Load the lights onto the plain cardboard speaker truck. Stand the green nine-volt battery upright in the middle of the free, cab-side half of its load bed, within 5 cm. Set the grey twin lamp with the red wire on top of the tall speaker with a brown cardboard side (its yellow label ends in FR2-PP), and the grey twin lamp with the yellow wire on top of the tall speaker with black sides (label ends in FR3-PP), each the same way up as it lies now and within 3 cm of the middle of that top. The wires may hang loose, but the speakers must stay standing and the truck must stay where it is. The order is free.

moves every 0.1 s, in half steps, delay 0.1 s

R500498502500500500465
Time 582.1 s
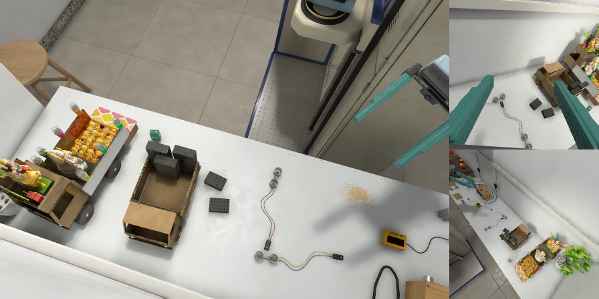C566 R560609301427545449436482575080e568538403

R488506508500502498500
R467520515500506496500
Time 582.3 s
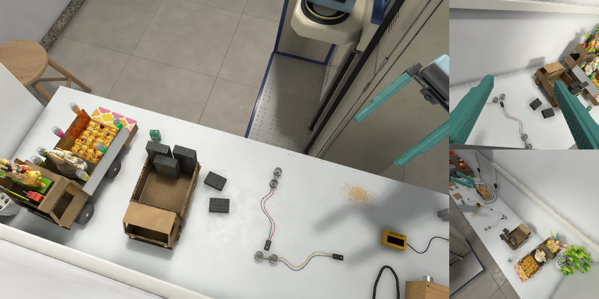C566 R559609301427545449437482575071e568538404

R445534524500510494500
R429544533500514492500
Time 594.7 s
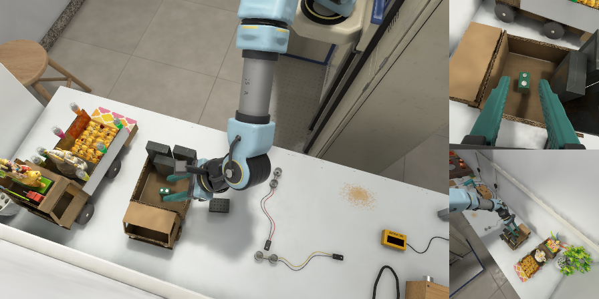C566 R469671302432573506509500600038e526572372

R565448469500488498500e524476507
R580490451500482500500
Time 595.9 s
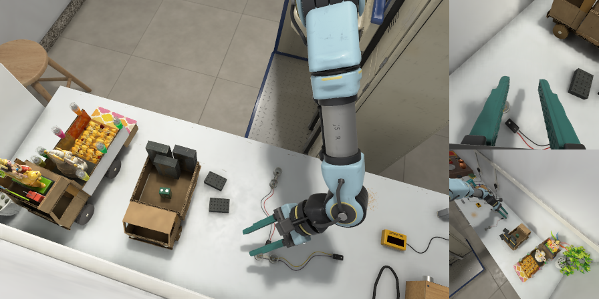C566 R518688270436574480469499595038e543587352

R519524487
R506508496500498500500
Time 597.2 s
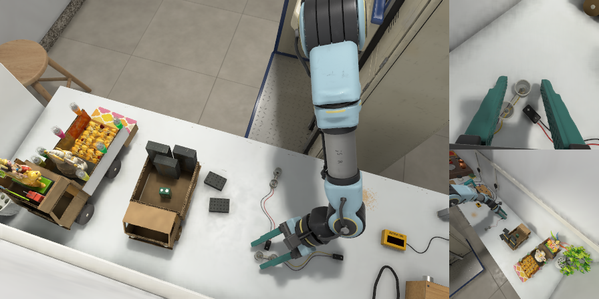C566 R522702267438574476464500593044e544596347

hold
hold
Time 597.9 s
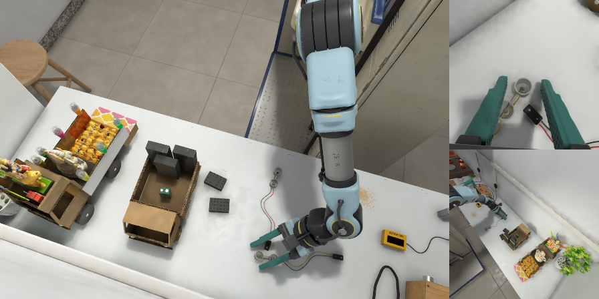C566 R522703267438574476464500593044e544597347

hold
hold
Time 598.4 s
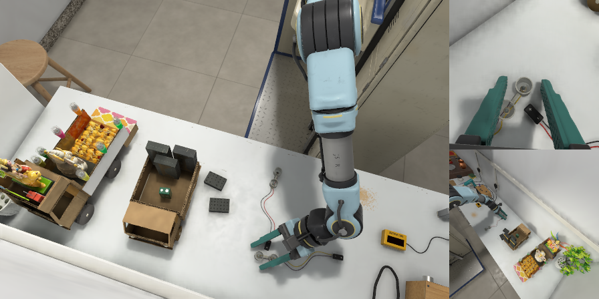C566 R522704267438574476464500593040e544596347

hold
hold
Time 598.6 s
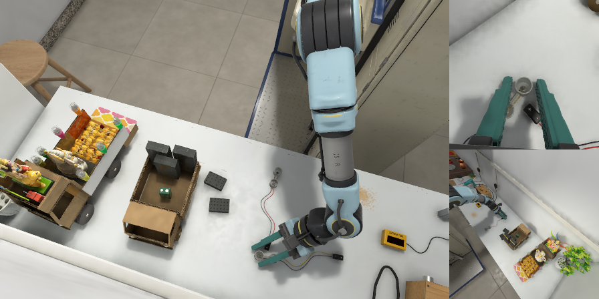C566 R522704267438574476464500593023e544596347

hold
R500484500
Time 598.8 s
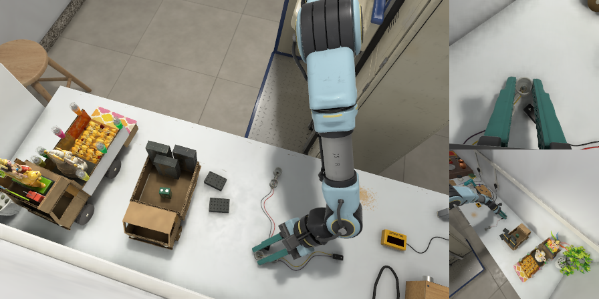C566 R522704267438574476464500593021e544596347

R500462502498500500494
R498434504
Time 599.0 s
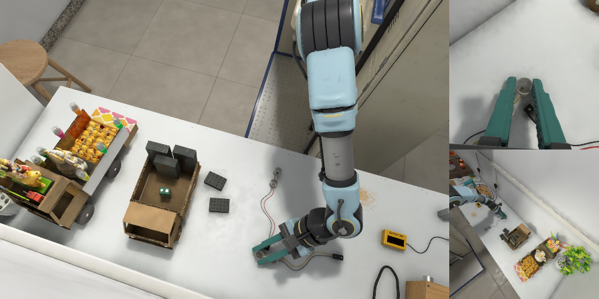C566 R522701266438574476463500593021e544594348

R498410506500496500500
R496394506502494500500e490434542
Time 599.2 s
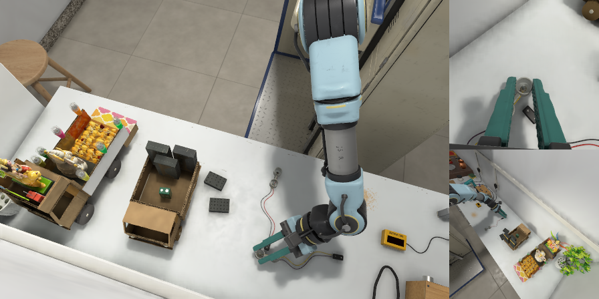C566 R522693267438574475463501593021e544587351

R494392508502492500500e490436546
R492392510502492502500e494436548
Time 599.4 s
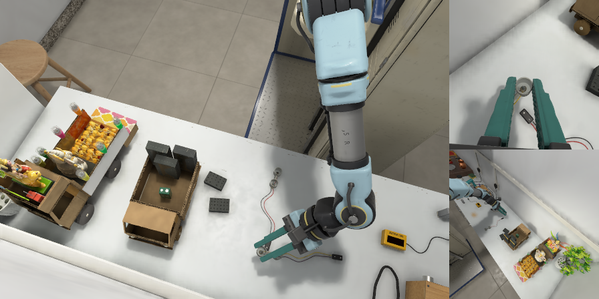C566 R521682267439574473460500592021e542580356

R494390510500492502500e496436550
R487394518500492500500
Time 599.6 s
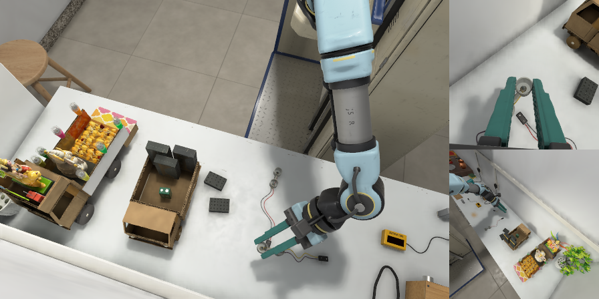C566 R520670268439574471457499590021e542573362

R483398531500490500500
R472414553500490500500
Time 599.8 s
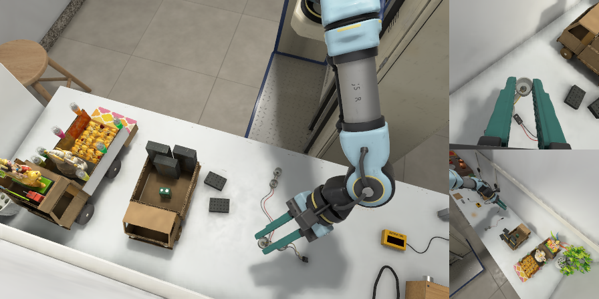C566 R519658271440574469454499589021e542565369

R463436573502490500500
R455462586502490500500
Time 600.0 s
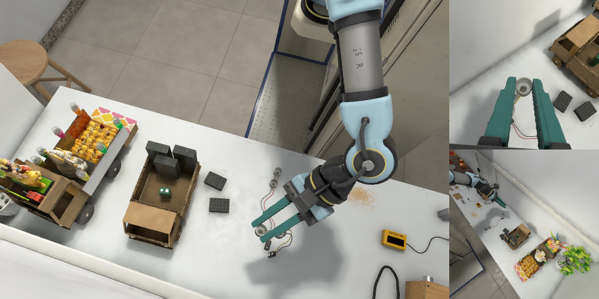C566 R515650277441573467450499587021e541557378

R452484592500490500500
R450496596500490500500
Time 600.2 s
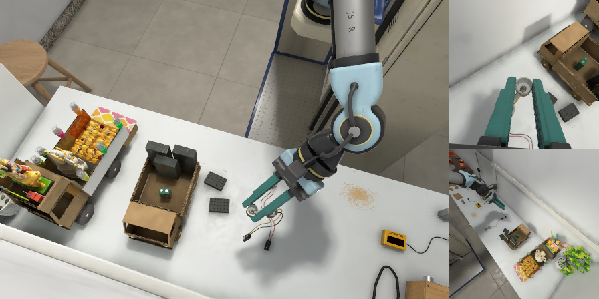C566 R510647287442573465447499585021e541551388

R450500596502490500500e501460576
R450500596502492500500e505466574
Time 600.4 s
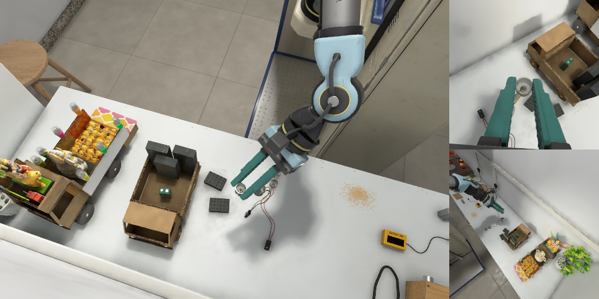C566 R504647300444573462443499582021e541547397

R452502596500492500500
R450502596500492500500
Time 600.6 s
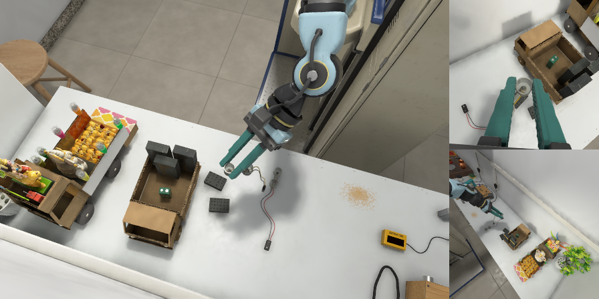C566 R500647308445573461441498581021e543543405

R444502594502492500500
R438502590502492502500
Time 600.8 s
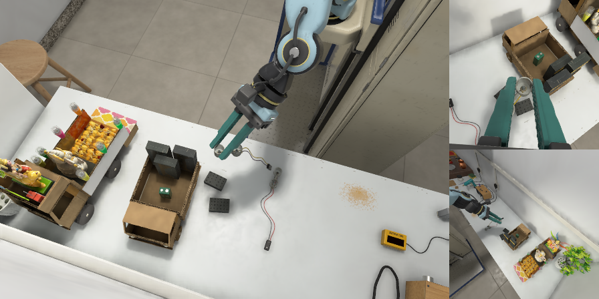C566 R493647321446573459438498578021e545540411

R431502583500490502500
R423504571500490500500
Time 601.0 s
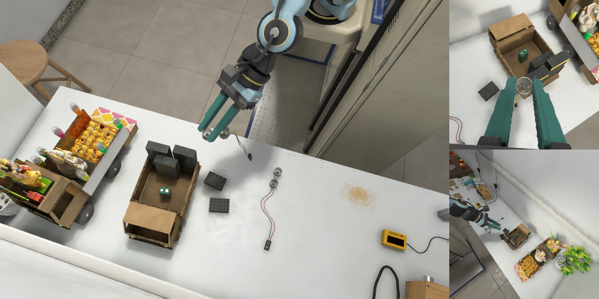C566 R487648328447573457436498576021e546539416

R412504559500492500500
R405506536500492502500
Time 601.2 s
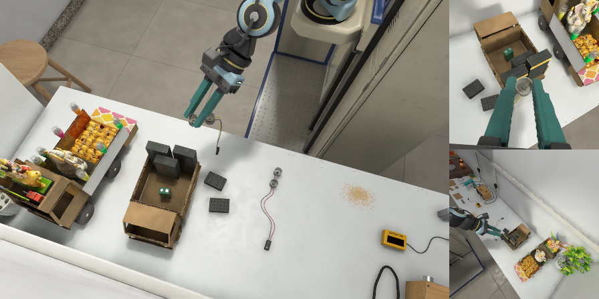C566 R478648335448573455433498574021e544539419

R400510506500490502500
R415514473500492500500
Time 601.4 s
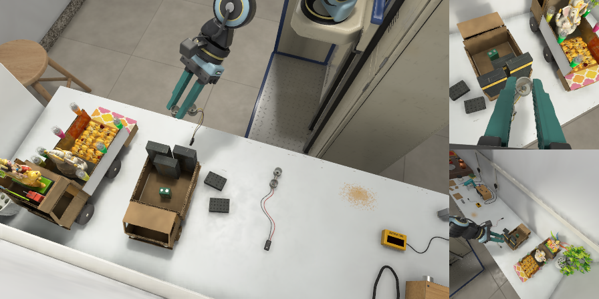C566 R465650338450573453429497571021e536542419

R444514442500494502500
R469516429500496502500
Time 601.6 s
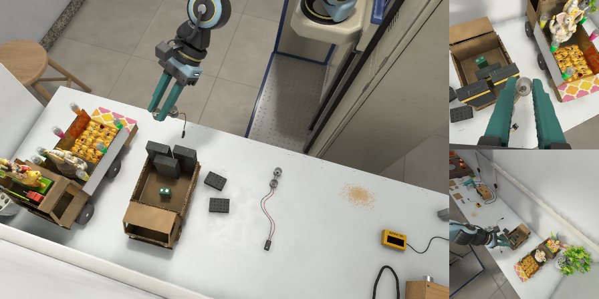C566 R459651334451573452428498569021e532545414

R482522437500498502500
R492526456
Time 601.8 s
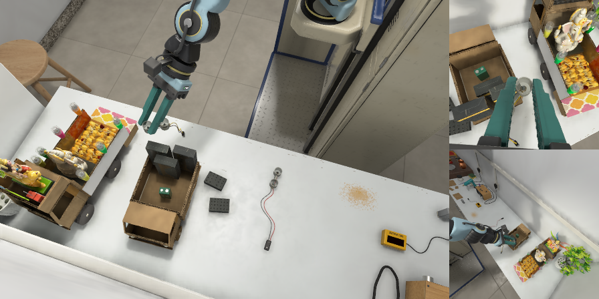C566 R456655325452573452427497568021e529548408

R495528478500498500500
R498520490
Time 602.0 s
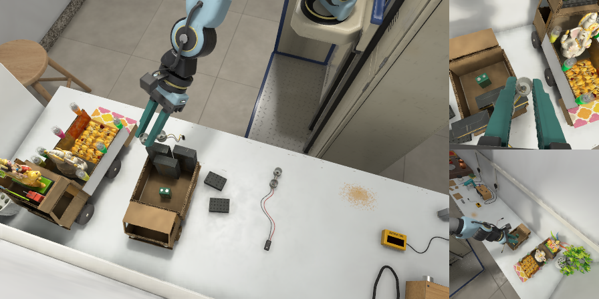C566 R455658322452573451427497568021e525551406

R500508496
hold
